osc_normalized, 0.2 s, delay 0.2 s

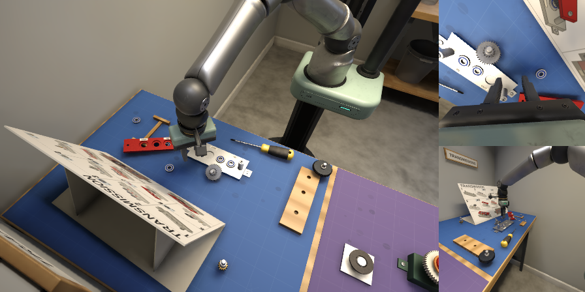R 625 -250 916, -4 -4 -100, 75 -67 0, 39. Camera 977 -17 1496, -56 -25 -79, -45 89 5

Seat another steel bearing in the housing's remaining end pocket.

[0.089, -0.107, -0.039, 0.015, -0.011, 0.000, 0.29]
